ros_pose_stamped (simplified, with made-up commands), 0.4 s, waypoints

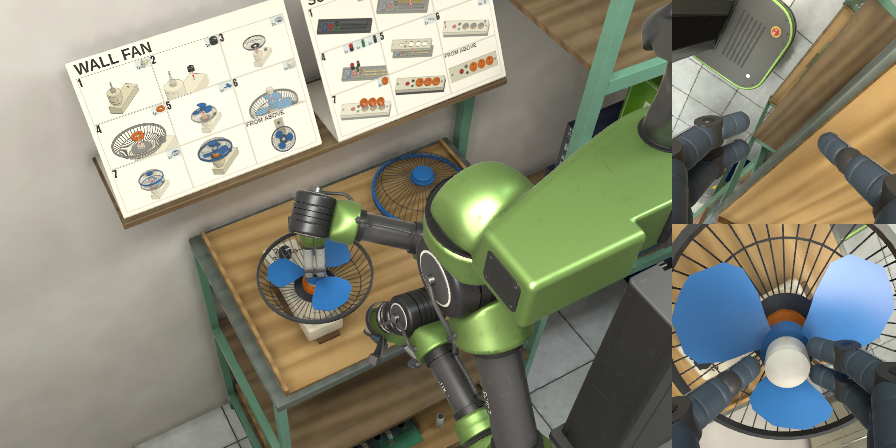R 484 273 1072, 0 1 -100, -91 42 1, 35, tips 0 -26 145, 12 25 146, -12 26 147. L 263 204 998, 1 -22 -98, 85 51 -11, 51, tips 0 35 146, 12 -34 147, -12 -34 146. Base. Camera -407 675 2354, 57 -29 -77, -47 -88 -1
right_pose: {position: {x: 0.4838, y: 0.2729, z: 1.0721}, orientation: {x: 0.539, y: -0.842, z: -0.004, w: 0.000}}
right_gripper: {position: 0.0350}
right_thumb: {thumb_x: 0.0000, thumb_y: -0.0265, thumb_z: 0.1448}
right_index: {index_x: 0.0115, index_y: 0.0251, index_z: 0.1460}
right_middle: {middle_x: -0.0115, middle_y: 0.0261, middle_z: 0.1466}
left_pose: {position: {x: 0.2629, y: 0.2044, z: 0.9978}, orientation: {x: 0.484, y: 0.868, z: -0.094, w: 0.056}}
left_gripper: {position: 0.0513}
left_thumb: {thumb_x: 0.0000, thumb_y: 0.0346, thumb_z: 0.1459}
left_index: {index_x: 0.0115, index_y: -0.0338, index_z: 0.1468}
left_middle: {middle_x: -0.0115, middle_y: -0.0337, middle_z: 0.1464}
base: {forward: 0.0000, left: 0.0000, turn_left: 0.000}

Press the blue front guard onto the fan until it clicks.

right_pose: {position: {x: 0.4827, y: 0.2735, z: 1.0715}, orientation: {x: 0.876, y: -0.482, z: 0.001, w: -0.003}}
right_gripper: {position: 0.0319}
right_thumb: {thumb_x: 0.0000, thumb_y: -0.0265, thumb_z: 0.1450}
right_index: {index_x: 0.0115, index_y: 0.0249, index_z: 0.1463}
right_middle: {middle_x: -0.0115, middle_y: 0.0247, middle_z: 0.1465}
left_pose: {position: {x: 0.2622, y: 0.2043, z: 0.9980}, orientation: {x: 0.484, y: 0.868, z: -0.093, w: 0.056}}
left_gripper: {position: 0.0516}
left_thumb: {thumb_x: 0.0000, thumb_y: 0.0349, thumb_z: 0.1459}
left_index: {index_x: 0.0115, index_y: -0.0342, index_z: 0.1468}
left_middle: {middle_x: -0.0115, middle_y: -0.0341, middle_z: 0.1464}
